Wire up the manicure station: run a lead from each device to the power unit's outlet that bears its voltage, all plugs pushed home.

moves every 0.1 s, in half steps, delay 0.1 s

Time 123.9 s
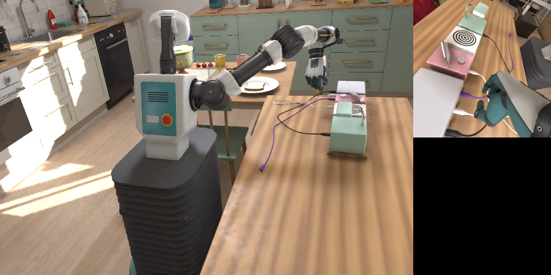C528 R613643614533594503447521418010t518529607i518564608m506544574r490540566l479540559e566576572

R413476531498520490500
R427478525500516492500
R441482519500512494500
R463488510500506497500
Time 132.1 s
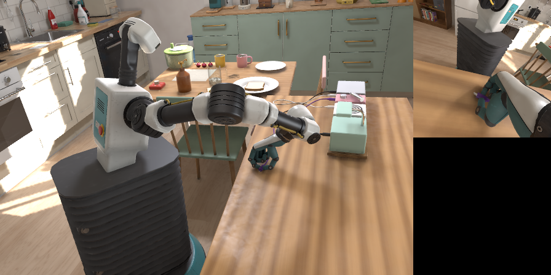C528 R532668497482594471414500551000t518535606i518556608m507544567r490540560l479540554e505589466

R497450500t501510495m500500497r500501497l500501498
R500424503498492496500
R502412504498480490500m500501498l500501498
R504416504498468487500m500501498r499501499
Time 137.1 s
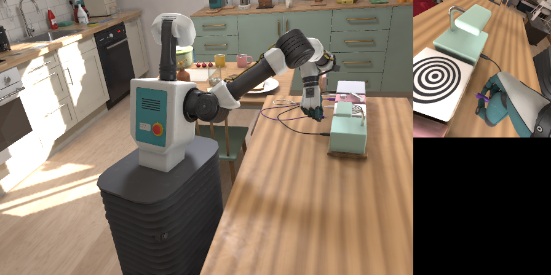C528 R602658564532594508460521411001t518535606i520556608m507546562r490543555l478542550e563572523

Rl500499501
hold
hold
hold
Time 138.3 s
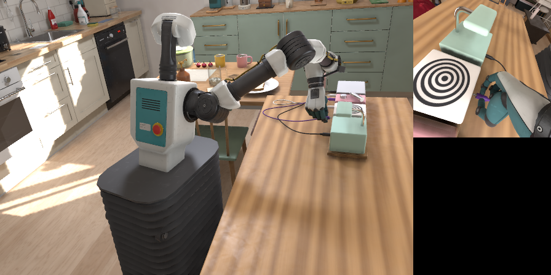C528 R606659562533594505455520413001t517534606i522556608m507545563r490544555l478542551e564574524

R506496497501502499500
R504496498501504499500
Rt503513493i500487491
R504496498t504515492i500485490
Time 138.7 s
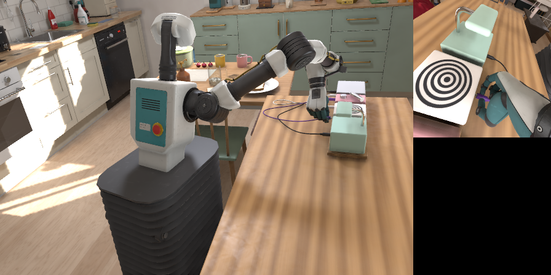C528 R607659562533594505454521414001t517535606i521556608m507545563r490544555l478542551e564575524

R503496497500500500500t504517490i502484488
Rt504515492i503486490
Rt504517491i504484489
Rt504520488i504481486
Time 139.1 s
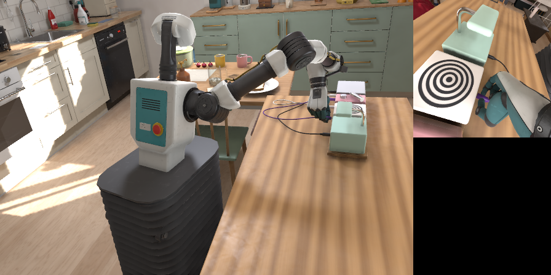C528 R608659562533594505454521414001t518534606i519556608m507545563r490544555l478542551e564575524

R500496497500502500500t504523486i505480484
R504496496
R505496494500504500500
R505496494t504522486
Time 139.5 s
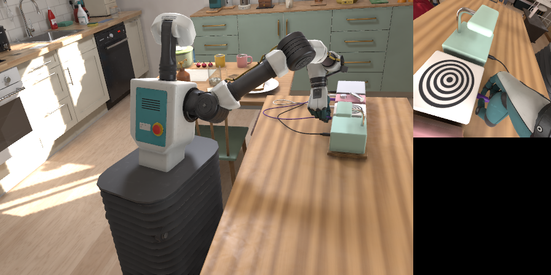C528 R608659562533594504453520414001t518535606i519556608m507545563r490544555l478542551e565575525

R504496496
R504496496
hold
R504496496
R505496494
hold
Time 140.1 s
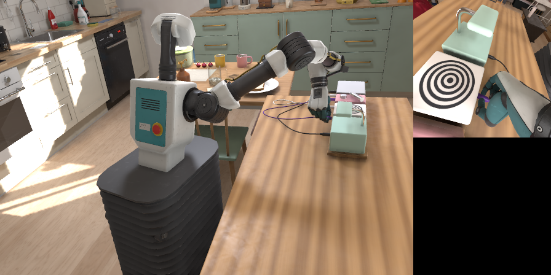C528 R608659562533594504452520415001t517535606i519556608m507545563r490544555l478542551e565575525

hold
hold
hold
hold
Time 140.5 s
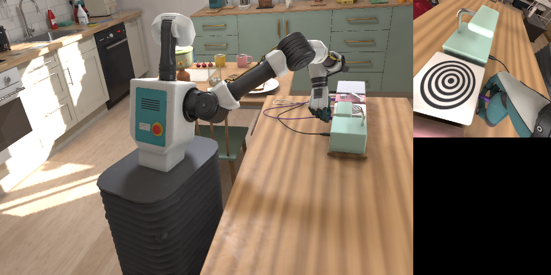C528 R609659562533594504452520414000t517535606i519556608m507545563r490544555l478542551e565575525

R505496494
hold
R507498493
R507498493
hold
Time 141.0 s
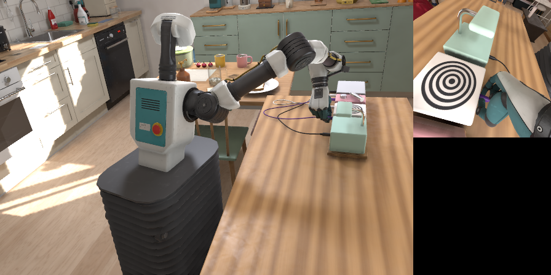C528 R609659561533594504452520414000t517535606i519556608m507545563r490544555l478542551e565576525

R505498494500502500500
hold
R507498493
hold
hold
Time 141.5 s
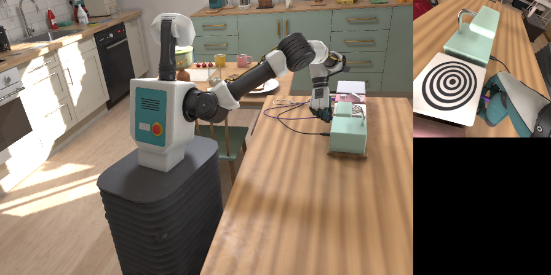C528 R610659561533594504452520415001t516535606i519556608m507545563r490544555l478542551e565576525

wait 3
R503496497
R497496497
R493496499
R492496500
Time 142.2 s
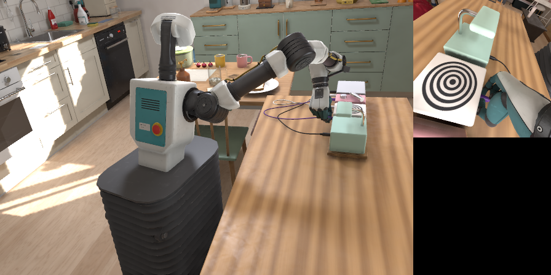C528 R610659561533594504452520415001t516535606i519556608m507545563r490544555l478542551e565575525

R492496500
hold
hold
Rt503512494i503488493
R493494499t499500500i500499500
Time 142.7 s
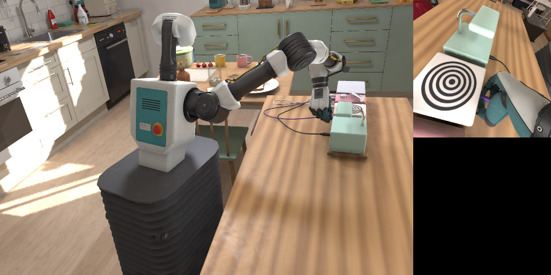C528 R609659561533594504452520415001t517535606i519556608m507545563r490544555l478542551e565575525

Rt500498500i500502500
R494492500t500496501i500504500
R494488500t500493501i499509499m500499503r500499502l500500501
R496482499m500499507r500497504l501497503
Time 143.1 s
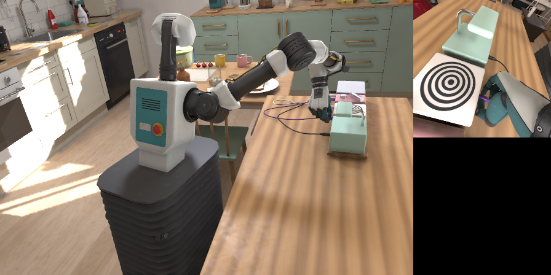C528 R609658562533594504452520415006t517531607i518559608m507545563r490544556l478542551e565575525

R496474499t500499499i499504500m500498507r500499504l501499504
R494464500m500500506r500499507l501498504
R493456502m500500505r500499505l501500505
R493454502r500499504
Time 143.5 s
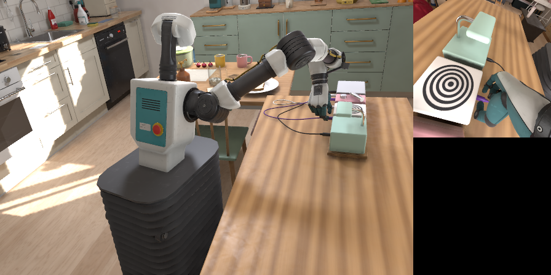C528 R608653562533594504452520415011t517528607i517565608m507543571r490541562l478539556e563573523

R493460502r500500502l500500502
R494470500r500500502l500500501
R496480499l500500501
hold
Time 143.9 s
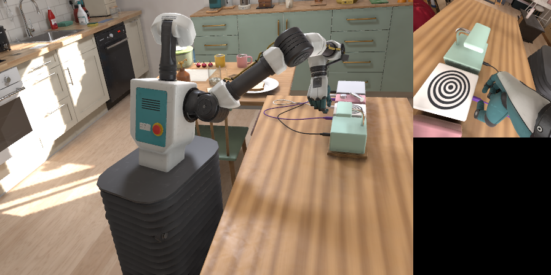C528 R607647562533594504452520415010t517529606i517565608m507543574r490541566l478539559e562570523

hold
hold
R486476500501502499500t499489501i499511500
R472450498504502498500t498487503i498515502
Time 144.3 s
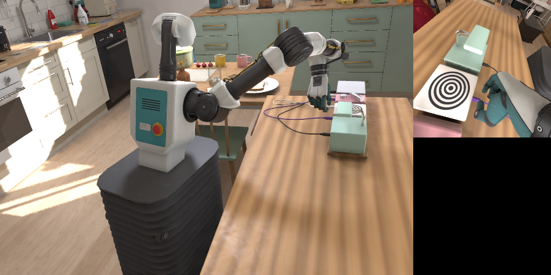C528 R607645562533594504451521415014t517526607i517568608m507543574r490541566l478539559e561570522

R452424496507504498500t498489502
R436412495506506500500t499493502
R421410494506506500500
R411416493506506503500
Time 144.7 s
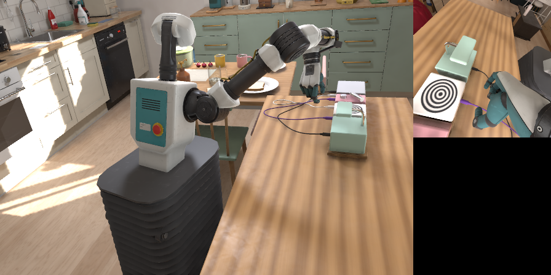C528 R596630561534594507449525418033t516514610i515580610m507543574r490541566l478539559e555563515

R406430491504504504500
R412444491503504506500
R425458492503502506500
R438466493
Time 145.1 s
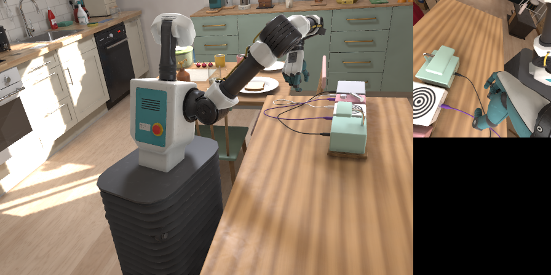C528 R579618560532594509446526420033t516513610i515580610m507543574r490541566l478539559e548557507

R452474493503502503500
R464480494
hold
R491494497
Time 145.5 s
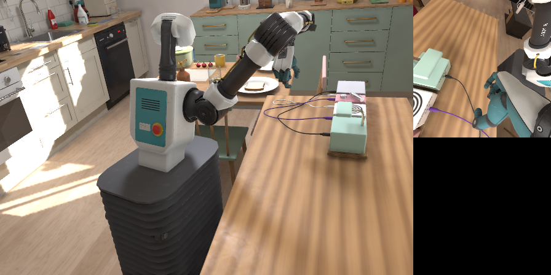C528 R572615559531595510445526420033t516513610i515580610m507543574r490541566l478539559e544555505

hold
hold
R497496500
hold
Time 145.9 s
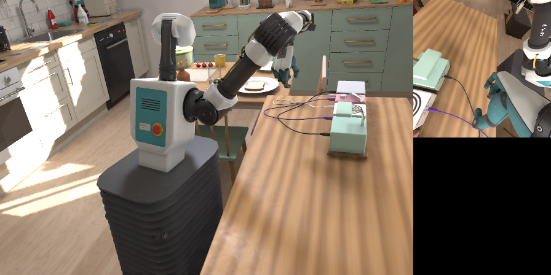C528 R572615559531595510445526420033t516513610i515580610m507543574r490541566l478539559e544555504

hold
hold
hold
hold
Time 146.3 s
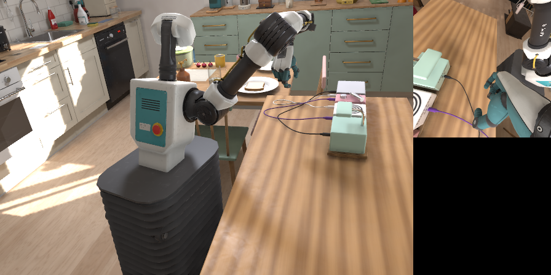C528 R572615559531595510445526420033t516513610i515580610m507543574r490541566l478539559e544555505

done
